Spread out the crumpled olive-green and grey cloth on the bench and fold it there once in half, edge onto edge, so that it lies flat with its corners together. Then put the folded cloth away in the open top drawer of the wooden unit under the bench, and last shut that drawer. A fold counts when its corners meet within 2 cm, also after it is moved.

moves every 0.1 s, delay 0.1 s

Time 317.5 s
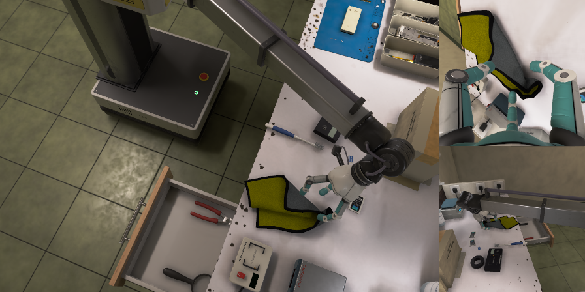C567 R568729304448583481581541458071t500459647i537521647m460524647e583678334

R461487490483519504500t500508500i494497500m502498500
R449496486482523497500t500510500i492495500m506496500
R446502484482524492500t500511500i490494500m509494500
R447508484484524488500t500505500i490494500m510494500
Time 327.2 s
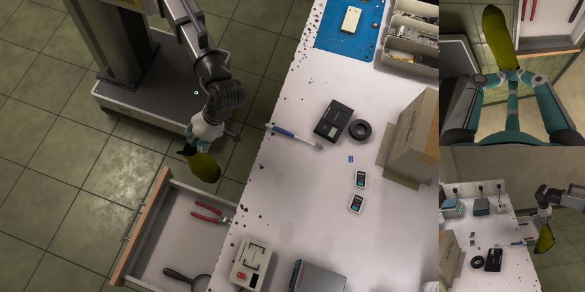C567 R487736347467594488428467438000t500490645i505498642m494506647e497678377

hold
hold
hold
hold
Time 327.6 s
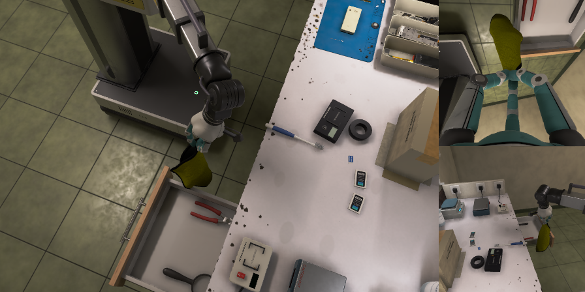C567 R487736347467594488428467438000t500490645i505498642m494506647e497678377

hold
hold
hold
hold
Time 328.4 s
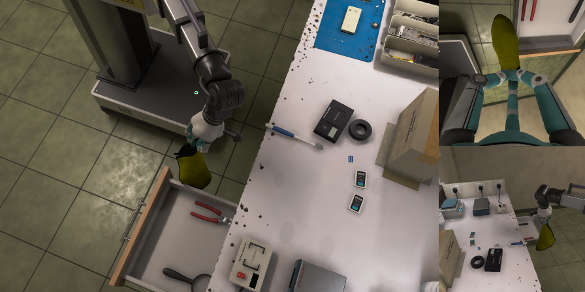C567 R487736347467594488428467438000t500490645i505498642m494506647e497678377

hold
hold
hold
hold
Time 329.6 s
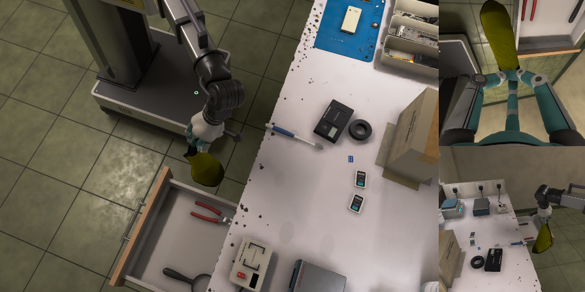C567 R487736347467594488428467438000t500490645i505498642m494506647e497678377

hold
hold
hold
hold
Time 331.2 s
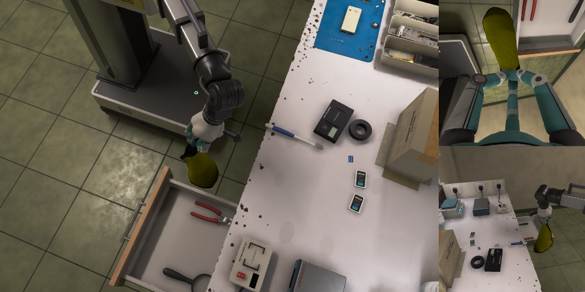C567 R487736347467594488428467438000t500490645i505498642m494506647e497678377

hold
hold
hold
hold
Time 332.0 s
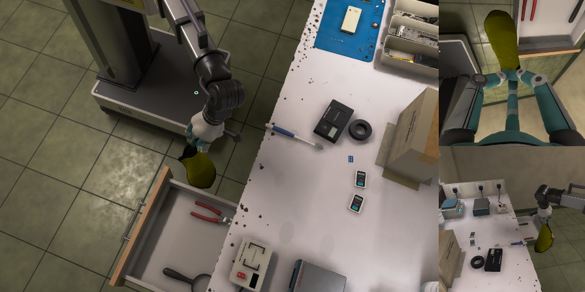C567 R487736347467594488428467438000t500490645i505498642m494506647e497678377

hold
hold
hold
hold
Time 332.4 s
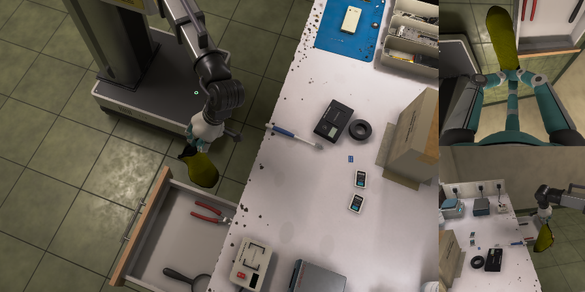C567 R487736347467594488428467438000t500490645i505498642m494506647e497678377

hold
hold
hold
hold
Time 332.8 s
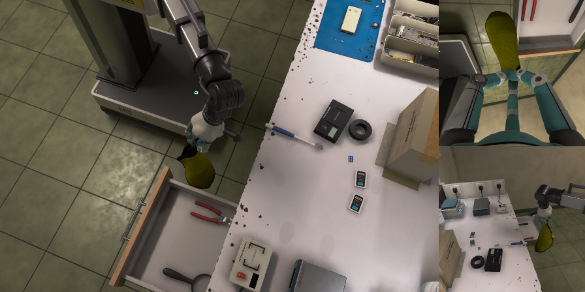C567 R487736347467594488428467438000t500490645i505498642m494506647e497678377

hold
hold
hold
hold
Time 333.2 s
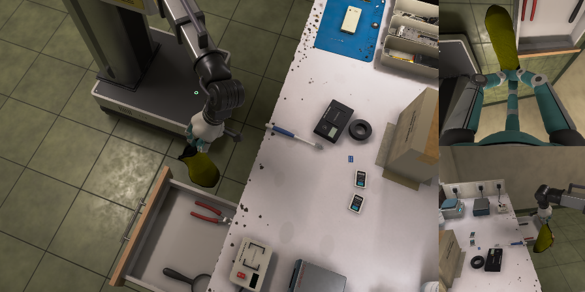C567 R487736347467594488428467438000t500490645i505498642m494506647e497678377

hold
hold
hold
hold
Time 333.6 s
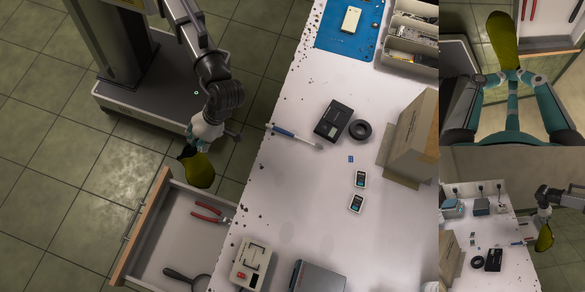C567 R487736347467594488428467438000t500490645i505498642m494506647e497678377

hold
hold
hold
hold
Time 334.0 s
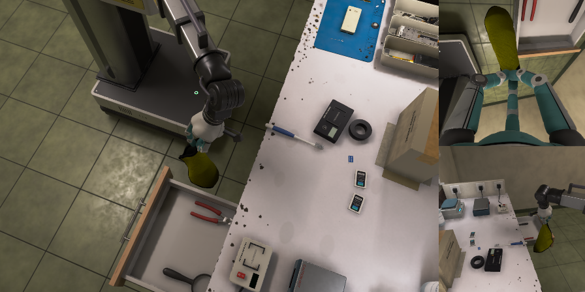C567 R487736347467594488428467438000t500490645i505498642m494506647e497678377

hold
hold
hold
hold
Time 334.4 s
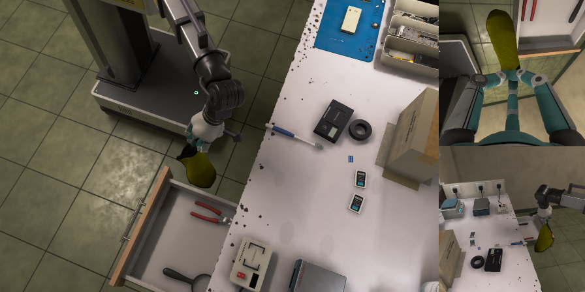C567 R487736347467594488428467438000t500490645i505498642m494506647e497678377

hold
hold
hold
hold
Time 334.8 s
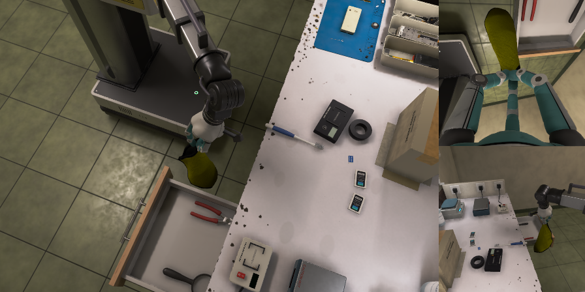C567 R487736347467594488428467438000t500490645i505498642m494506647e497678377

hold
hold
hold
hold
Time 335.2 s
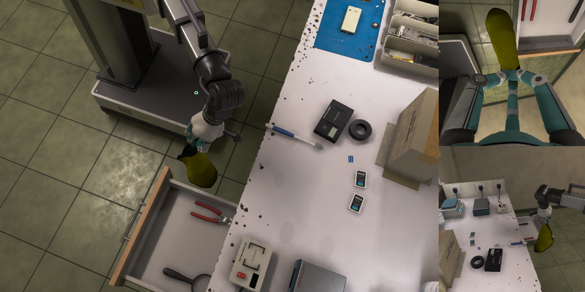C567 R487736347467594488428467438000t500490645i505498642m494506647e497678377

hold
hold
hold
hold
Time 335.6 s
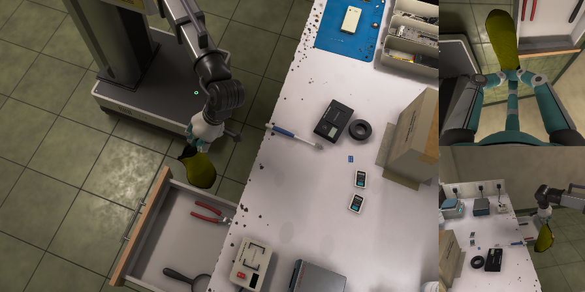C567 R487736347467594488428467438000t500490645i505498642m494506647e497678377

hold
hold
R506500496500500499500
R513501492501500498500
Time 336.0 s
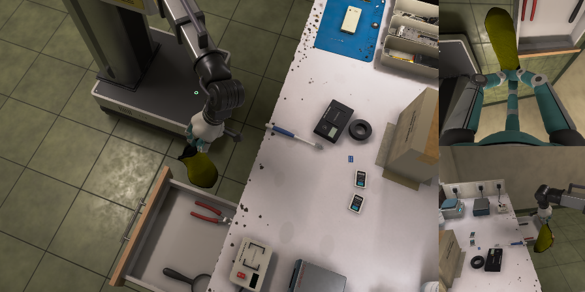C567 R488736346468594488428468438000t500490645i505498642m494506647e497678377

R522502486501500497500
R527503483502500495500
R531503480502500494500
R533503479502500494500
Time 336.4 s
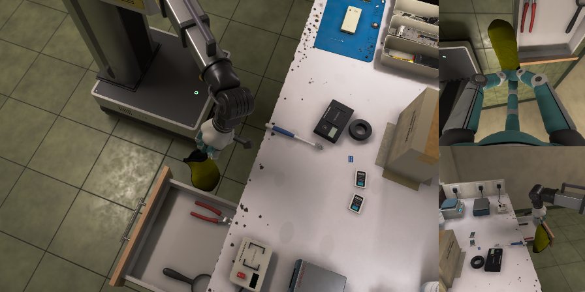C567 R496737341472596490427473438000t500490645i505498642m494506647e502678371

R534503479502500495500
R533503479501500495500
R532502480
R530500482
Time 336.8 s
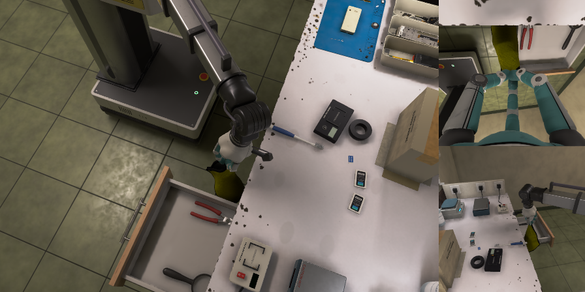C567 R510738333479597492425479437000t500490646i505498642m494506647e511678361

R529500484
R527500486
R526500487
R525500488
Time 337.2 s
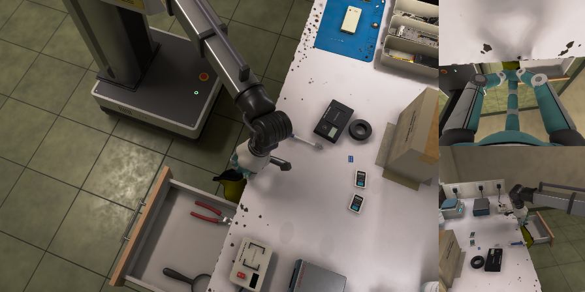C567 R522738326479598492425479437000t500490646i505498642m494506647e521678354

R525500489
R524500489
R525500489
R525500489
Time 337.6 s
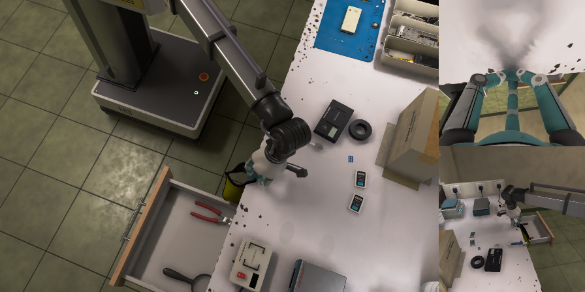C567 R533738321479598492425479437000t500490646i505498642m494506647e533678348

R525500489
R524500489
R525500489
R525500489
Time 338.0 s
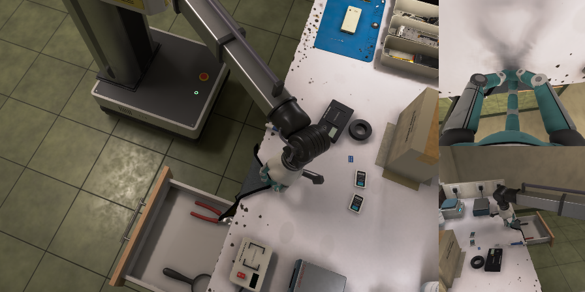C567 R543738317479598492425479437000t500490646i505498642m494506647e542678343

R525500489
R524500489
R525500489
R525500489
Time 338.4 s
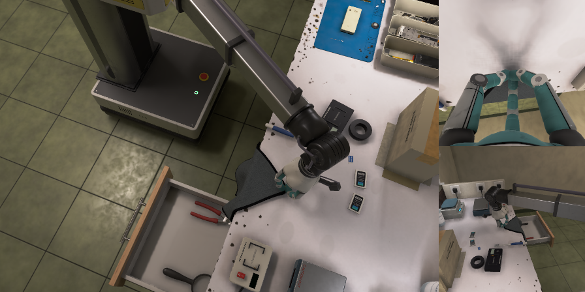C567 R553738313479598492425479437000t500490646i505498642m494506647e552678338

R525500489
R524500489
R524500489
R525500489
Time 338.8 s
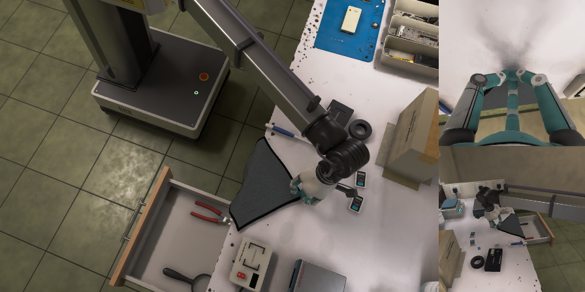C567 R562738309479598492425479437000t500490646i505498642m494506647e559678335

R524500490
R520500491
R512500494
hold
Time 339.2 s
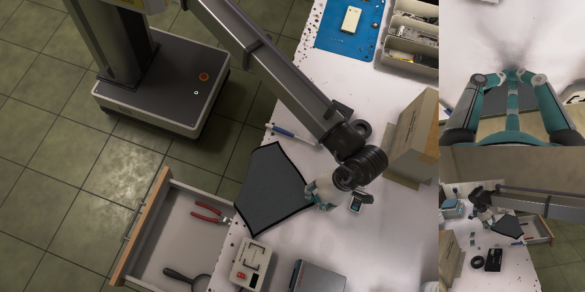C567 R571738305479598492425479437000t500490646i505498642m494506647e568678330

hold
hold
hold
hold
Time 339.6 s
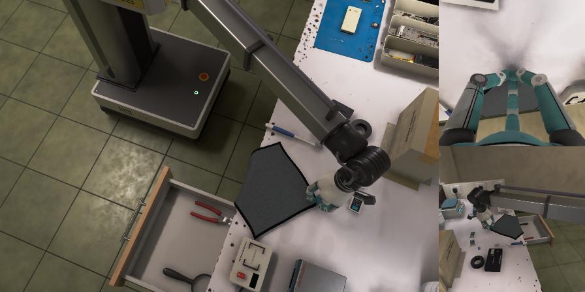C567 R571738305479598492425479437000t500490646i505498642m494506647e569678330

hold
hold
hold
hold
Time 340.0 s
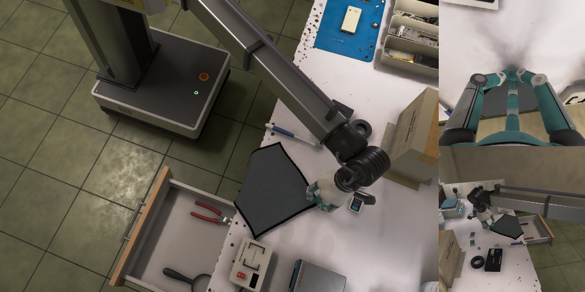C567 R571738305479598492425479437000t500490646i505498642m494506647e569678330

hold
hold
hold
hold
